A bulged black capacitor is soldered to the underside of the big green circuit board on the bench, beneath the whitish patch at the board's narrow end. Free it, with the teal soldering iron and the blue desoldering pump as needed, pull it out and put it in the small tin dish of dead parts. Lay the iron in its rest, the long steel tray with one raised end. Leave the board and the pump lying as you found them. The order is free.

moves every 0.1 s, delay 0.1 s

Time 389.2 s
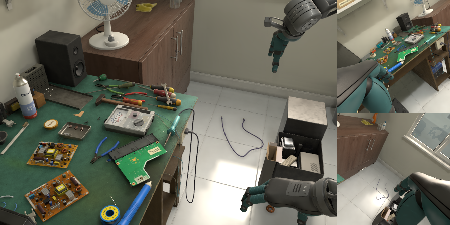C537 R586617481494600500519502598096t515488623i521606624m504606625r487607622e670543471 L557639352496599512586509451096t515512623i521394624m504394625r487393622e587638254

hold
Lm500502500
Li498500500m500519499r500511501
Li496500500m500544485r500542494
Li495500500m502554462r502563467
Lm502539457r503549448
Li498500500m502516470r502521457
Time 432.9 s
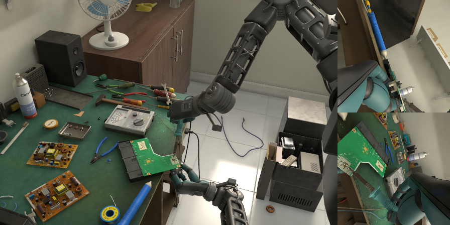C537 R512669466502581559400500503010t517538622i520563625m504562625r487560621e584571489 L506692436447464577582500557000t515463624i516444625m506456566r490463561e549672336

hold
hold
hold
hold
hold
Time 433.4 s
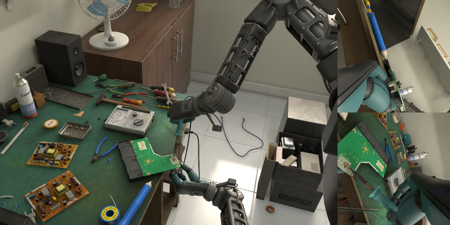C537 R512669466502581559400500503010t517538622i520563625m504562625r487560621e584571489 L506692436447464577582500557000t515463624i516444625m506456566r490463561e549672336

hold
hold
hold
hold
hold
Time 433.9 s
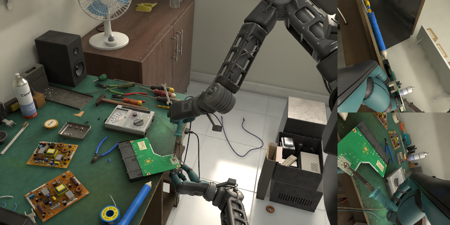C537 R512669466502581559400500503010t517538622i520563625m504562625r487560621e584571489 L506692436447464577582500557000t515463624i516444625m506456566r490463561e549672336

hold
hold
hold
hold
hold
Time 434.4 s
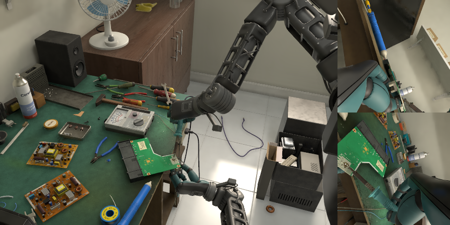C537 R512669466502581559400500503010t517538622i520563625m504562625r487560621e584571489 L506692436447464577582500557000t515463624i516444625m506456566r490463561e549672336

R500500499
R501500497
R502499496
R501499497
R500500499
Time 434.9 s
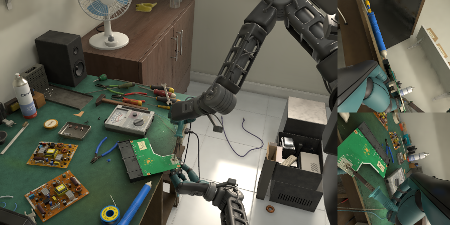C537 R512669464502581559400500503010t517538622i520563625m504562625r487560621e583571488 L506692436447464577582500557000t515463624i516443625m506456566r490463561e549672336

hold
hold
hold
hold
hold
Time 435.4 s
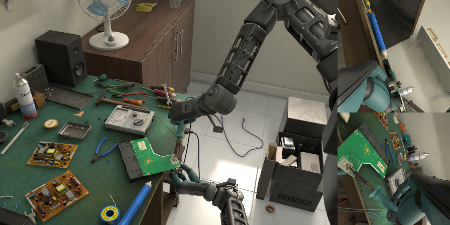C537 R512669464502581559400500503010t517538622i520563625m504562625r487560621e583571488 L506692436447464577582500557000t515463624i516444625m506456566r490463561e549672336

hold
hold
hold
hold
hold
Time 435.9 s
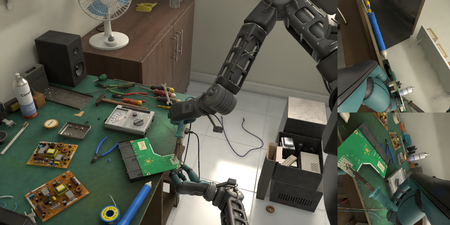C537 R512669464502581559400500503010t517538622i520563625m504562625r487560621e583571488 L506692436447464577582500557000t515463624i516444625m506456566r490463561e549672336

hold
hold
hold
hold
hold
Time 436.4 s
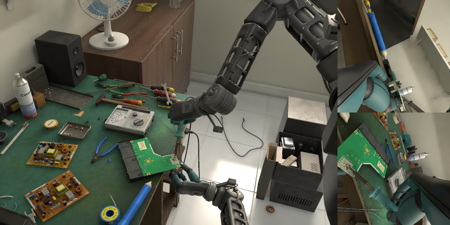C537 R512669464502581559400500503010t517538622i520563625m504562625r487560621e583571488 L506692436447464577582500557000t515463624i516444625m506456566r490463561e549672336

hold
hold
hold
R499499502
R498499504
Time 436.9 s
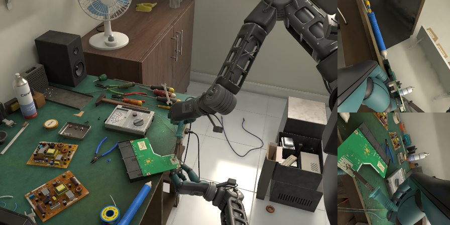C537 R512669465502581559400500503010t517538622i520563625m504562625r487560621e583571488 L506692436447464577582500557000t515463624i516444625m506456566r490463561e549672336

hold
R500501501
R500501500
hold
hold
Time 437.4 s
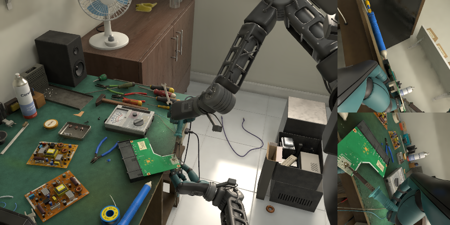C537 R512669466502581559400500503010t517538622i520563625m504562625r487560621e583571489 L506692436447464577582500557000t515463624i516444625m506456566r490463561e549672336

hold
R501499498
R502499496 L500501500
R501499496 L500502500
R500500499
